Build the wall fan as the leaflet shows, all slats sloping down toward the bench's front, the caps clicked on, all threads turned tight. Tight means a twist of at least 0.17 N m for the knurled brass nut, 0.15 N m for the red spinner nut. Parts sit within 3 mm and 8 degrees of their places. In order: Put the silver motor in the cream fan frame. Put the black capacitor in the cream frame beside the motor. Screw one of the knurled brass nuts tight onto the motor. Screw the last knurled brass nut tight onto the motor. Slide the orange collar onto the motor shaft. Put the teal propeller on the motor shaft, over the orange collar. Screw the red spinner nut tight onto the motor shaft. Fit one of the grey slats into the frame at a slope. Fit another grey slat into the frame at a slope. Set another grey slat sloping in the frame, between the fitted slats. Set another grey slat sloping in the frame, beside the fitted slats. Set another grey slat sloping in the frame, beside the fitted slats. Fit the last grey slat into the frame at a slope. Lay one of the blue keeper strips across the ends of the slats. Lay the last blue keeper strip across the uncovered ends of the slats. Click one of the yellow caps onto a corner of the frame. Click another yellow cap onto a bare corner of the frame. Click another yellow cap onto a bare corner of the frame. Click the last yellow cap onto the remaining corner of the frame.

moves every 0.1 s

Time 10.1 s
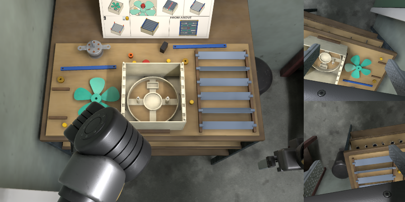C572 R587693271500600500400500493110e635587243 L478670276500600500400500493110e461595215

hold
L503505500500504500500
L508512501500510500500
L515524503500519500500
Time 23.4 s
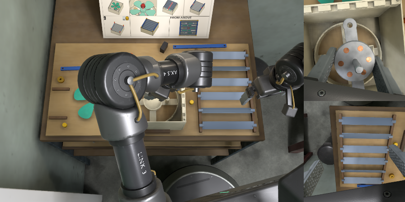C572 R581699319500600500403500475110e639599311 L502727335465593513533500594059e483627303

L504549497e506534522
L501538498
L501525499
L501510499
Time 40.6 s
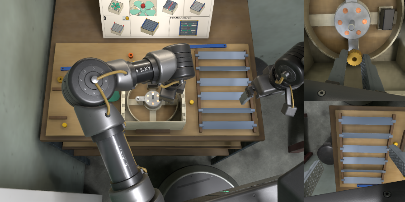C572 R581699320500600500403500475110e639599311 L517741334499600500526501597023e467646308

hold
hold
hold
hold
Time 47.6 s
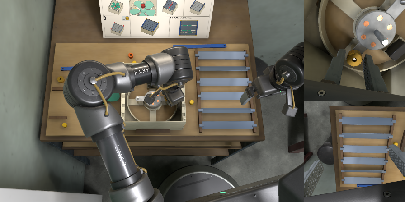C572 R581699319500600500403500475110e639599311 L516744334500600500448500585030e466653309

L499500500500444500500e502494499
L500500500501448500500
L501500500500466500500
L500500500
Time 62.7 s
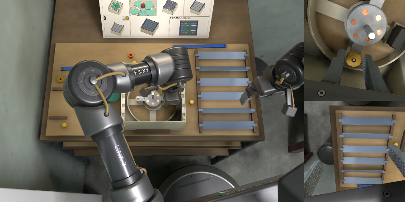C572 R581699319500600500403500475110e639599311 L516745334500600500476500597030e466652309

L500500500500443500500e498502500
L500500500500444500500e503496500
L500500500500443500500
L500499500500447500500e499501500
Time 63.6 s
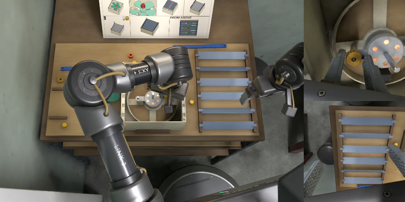C572 R581699319500600500403500475110e639599311 L516745334500600500405500532030e466653309

hold
hold
hold
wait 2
L499500500500512500500
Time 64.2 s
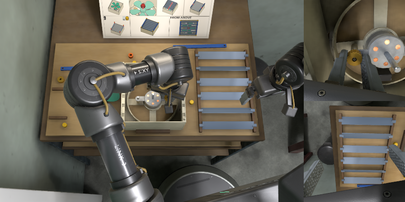C572 R581699319500600500403500475110e639599311 L516745334500600500405500532024e466653309

L499500500500533500500
L499500500500550500500
L499500500500556500500e503489498
L499500500500557500500
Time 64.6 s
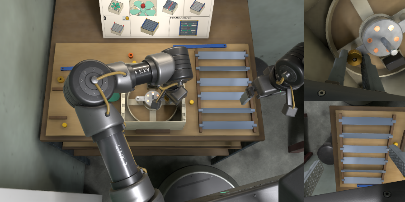C572 R581699319500600500403500475110e639599311 L517745334500600500438500579024e467651309

L499500500500558500500
L499500500500558500500
L499500500500557500500e504492499
L499500500500557500500
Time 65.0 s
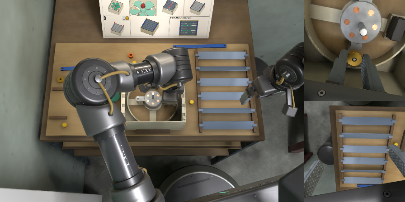C572 R581699319500600500403500475110e639599311 L517745334500600500515500599024e468648308

L499500500500557500500e505489498
L499500501501557500500
L499500501501557500500
L499500501501557500500
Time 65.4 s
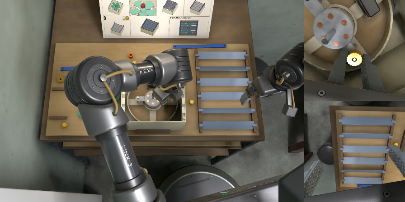C572 R581699319500600500403500475110e639599311 L517745334500600500581500558024e470644308

L499500501501557500500e506490498
L499500501501557500500
L499500501501556500500
L499500501500556500500e505490498
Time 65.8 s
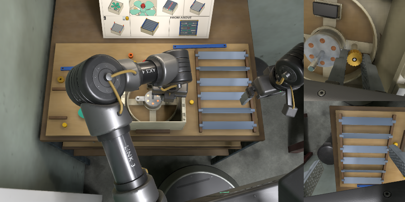C572 R581699319500600500403500475110e639599311 L516745334500600500598500482024e472641307

L499500501500557500500
L500500501500558500500
L500500501501557500500e499500500
L500500501501556500500
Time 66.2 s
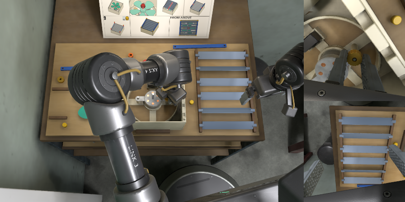C572 R581699319500600500403500475110e639599311 L516745334500600500555500417024e474638307

L500500501500556500500
L500500500500557500500e499501500
L500500500500557500500
L500500500500557500500
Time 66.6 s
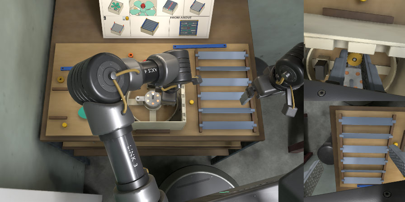C572 R581699319500600500403500475110e639599311 L516745334500600500479500402024e474639307

L500500500500557500500
L500500500500557500500
L500500500500557500500
L500500500500544500500
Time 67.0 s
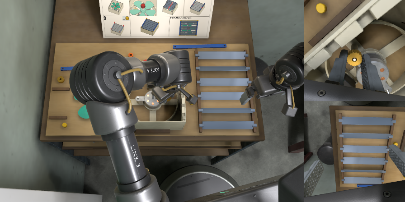C572 R581699319500600500403500475110e639599311 L516745334500600500415500448024e476636307

L500500500500523500500
hold
hold
hold
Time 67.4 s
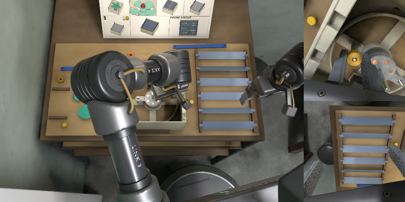C572 R581699319500600500403500475110e639599311 L516745334500600500406500466024e477635307

L499500500500500500510
L499500500500500500507
hold
hold
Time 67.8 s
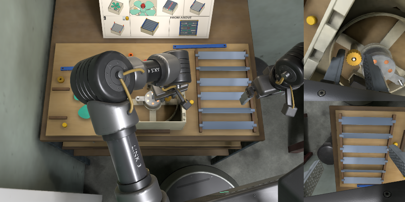C572 R581699319500600500403500475110e639599311 L516745334500600500406500466031e477635307

L501500500500487500500
L501500500500465500500e497502500
L500500500500449500500
L499500500500442500500
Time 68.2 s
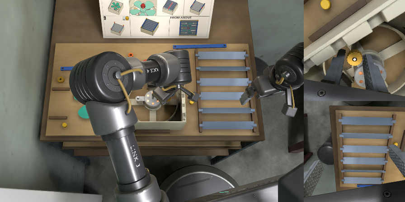C572 R581699319500600500403500475110e639599311 L516745334500600500435500424031e476637307

L500500500500442500500
L500500500500442500500
L500500499500442500500e494507501
L500500499500442500500
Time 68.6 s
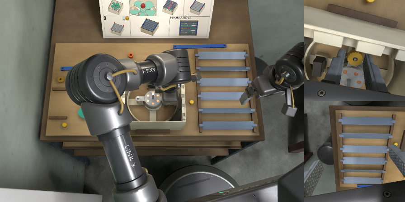C572 R581699320500600500403500475110e639599311 L516745334500600500512500401031e472641307

L501500499500441500500
L500500500500441500500
L499500501500442500500e496506501
L500500500500442500500
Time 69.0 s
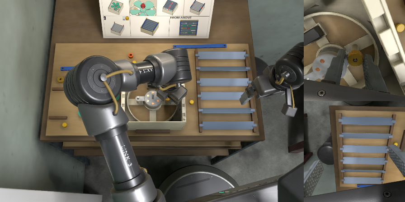C572 R581699319500600500403500475110e639599311 L516745335500600500581500441031e470644308

L500500499500442500500
L501500499500442500500
L500500500500442500500
L500500500500441500500e498506501
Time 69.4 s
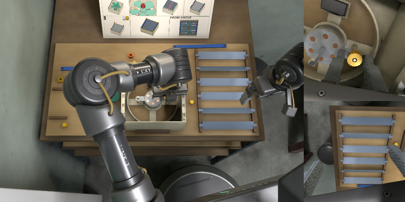C572 R581699319500600500403500475110e639599311 L516745334500600500598500520031e468648308

L500500500500441500500
L500500500500441500500
L500500500500441500500
L500500500499441500500
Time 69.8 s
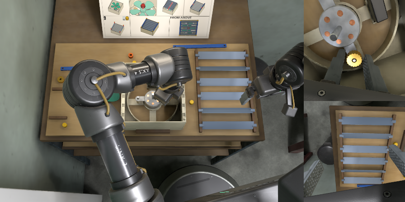C572 R581699319500600500403500475110e639599311 L516745334500600501551499586031e466651309

L500500500499442500500e498505501
L500500500500441500500
L500499500500442500500e503497500
L500500499500442500500
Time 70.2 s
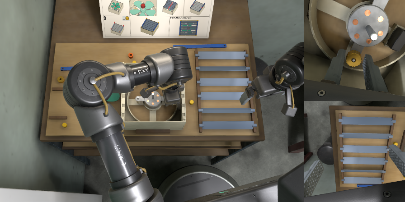C572 R581699319500600500403500475110e639599311 L516745334500600500471500596031e466653309

L500500500500442500500e500500500
L500500500500442500500
L500500500500441500500e502496500
L500500500500441500500
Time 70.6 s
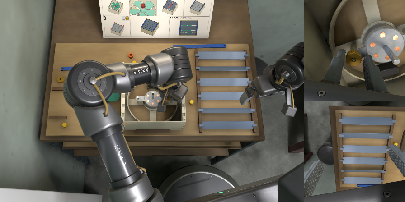C572 R581699320500600500403500475110e639599311 L516745334500600500410500544031e466653309

L500500500500454500500e500499500
L500500500500475500500
hold
hold
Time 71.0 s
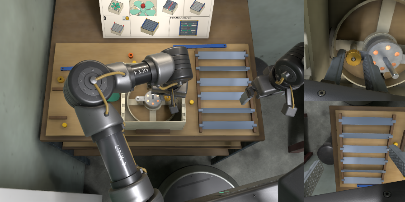C572 R581699319500600500403500475110e639599311 L516745334500600500401500514031e466653309

hold
L501500499500500500469
hold
L500500500
hold
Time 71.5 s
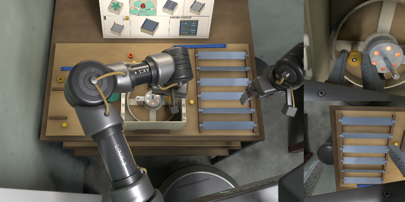C572 R581699319500600500403500475110e639599311 L516745334500600500401500514024e466653309

hold
hold
L499500500500512500500
L499500500500534500500
L499500500500551500500e502492498
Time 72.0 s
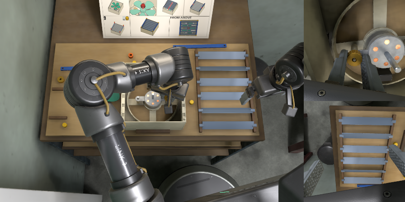C572 R581699319500600500403500475110e639599311 L516745334500600500406500533024e466652309

L499500500500557500500
L499500500500557500500
L499500500500557500500e504491499
L499500500500557500500
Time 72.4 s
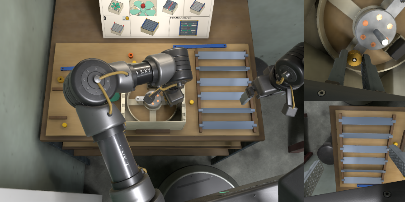C572 R581699319500600500403500475110e639599311 L516745334500600500468500595024e467649309

L499500500500557500500
L499500500500557500500e507491499
L499500500500558500500
L499500500500557500500
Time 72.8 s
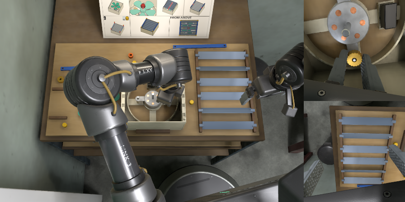C572 R581699319500600500403500475110e639599311 L516745334501600500547500588024e469645308

L499500500500557501500
L499500500500557500500e507488498
L499500500500558500500
L499500500501558500500
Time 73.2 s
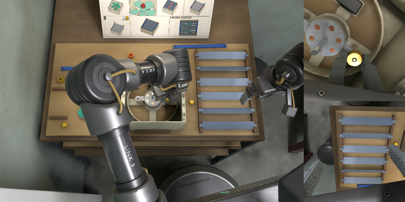C572 R581699319500600500403500475110e639599311 L516745334500600500596500527024e472642308

L499500501501557500500
L499500501500557500500
L499500501500557500500
L499500501500557500500e501498500
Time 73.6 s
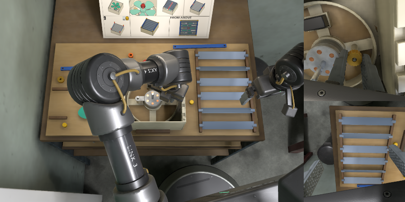C572 R581699319500600500403500475110e639599311 L516745334500600500586500449024e474639307

L499500501500558500500
L499500501500557500500
L500500501500558500500e498502500
L500500501500557500500
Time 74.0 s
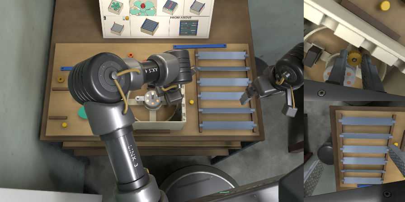C572 R581699319500600500403500475110e639599311 L516745334500600500522500402024e474639307

L500500500500557500500
L500500500500558499500e498499499
L500500500500558500500
L500500500500547500500
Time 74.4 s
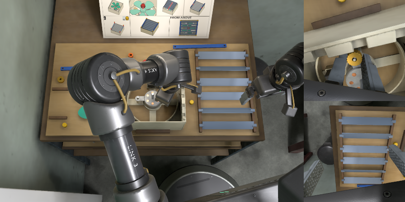C572 R581699319500600500403500475110e639599311 L516745334500600500446500416024e474639307

L500500500500524500500
hold
hold
hold
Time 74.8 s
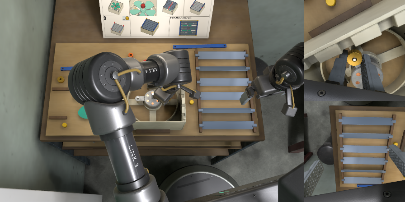C572 R581699319500600500403500475110e639599311 L516745334500600500436500423023e475638307

L500500500500508500500
L500500500500515500500
L500500500500519500500
L500500500500519500500
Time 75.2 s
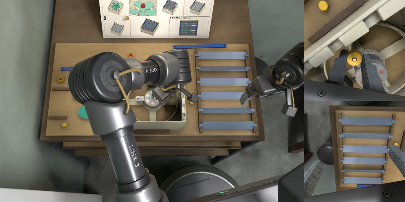C572 R581699319500600500403500475110e639599311 L516745334500600500422500437024e475637307

L500500500500519500500
L500500500500519500500
L500500500500519500500
L499500500500518500500
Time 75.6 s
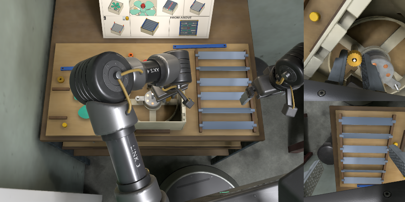C572 R581699319500600500403500475110e639599311 L516745334500600500409500459024e476637307

L499500501500512500500
L499500501
hold
hold
L499500501501500500510
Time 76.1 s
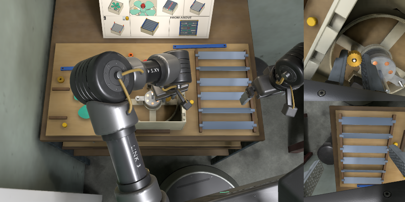C572 R581699319500600500403500475110e639599311 L516745334500600500406500466024e476636307

L499500501501500500507
hold
hold
hold
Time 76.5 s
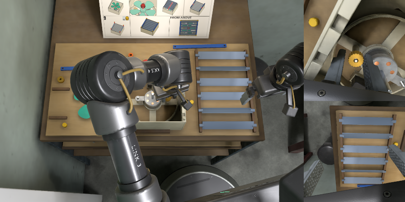C572 R581699319500600500403500475110e639599311 L517745334501600500406501467030e476636307

hold
L497489500
L495478501500498501500
L489464502500492501500
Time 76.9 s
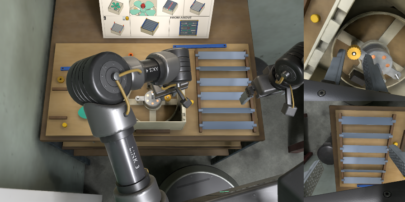C572 R581699320500600500403500475110e639599311 L516740335500600500406500465031e475633305

L480458504500484500500
L467459507500475500500
L457469509500468500507
L450483511499463500500
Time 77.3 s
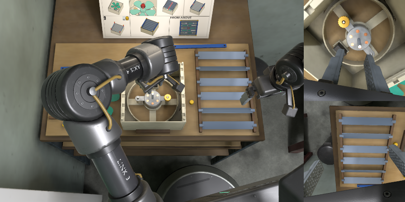C572 R581699319500600500403500475110e639599311 L501725337500600501426500433038e466626296

L448493513499461500500e468510488
L447499513500460500500e468517491
L447500512500460500500e468521492
L447500512500459501500e471522492
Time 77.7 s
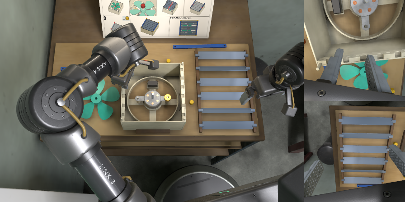C572 R581699319500600500403500475110e639599311 L480724342501600500473500404038e453631291

L447500512500460501500
L447501512500461501500
L446501512500460500500
L448500512500460500500
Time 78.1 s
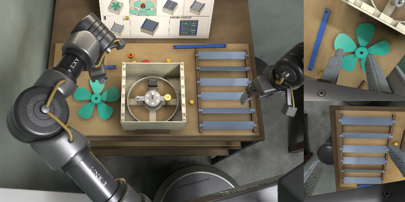C572 R581699319500600500403500475110e639599311 L458724347501600500530499405038e445638288

L448500512500460501500
L447502512500461501500
L448506513500462501500
L450516512500464501500
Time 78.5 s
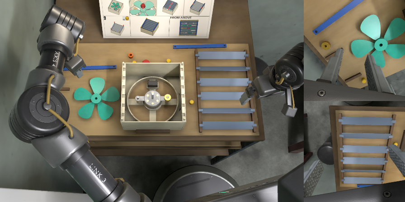C572 R581699319500600500403500475110e639599311 L436726352501600500576499435038e444644291

L453525512500466501500
L459534510500471501500
L466538509501477501500
L476534507501485501500
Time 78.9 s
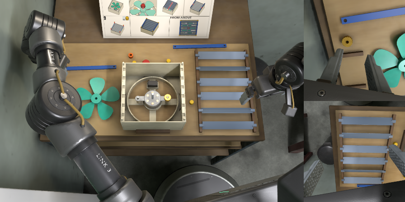C572 R581699320500600500403500475110e639599311 L420739355501600500595499469038e446658298

L485524505501491501500
L494512503500496501500
hold
hold
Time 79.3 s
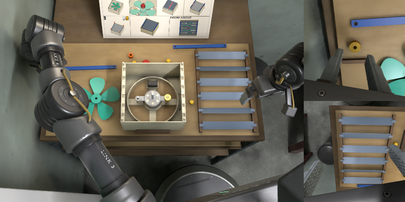C572 R581699319500600500403500475110e639599311 L418744356500600500597500474038e449665302

hold
hold
L500508500
L501516500
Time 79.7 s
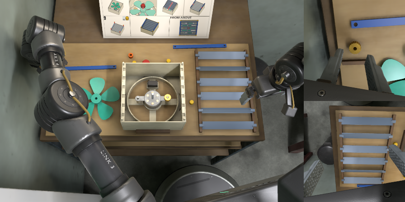C572 R581699319500600500403500475110e639599311 L418746356500600500597500474038e448665301

L501522499
L500522500
L500520500
L501516500
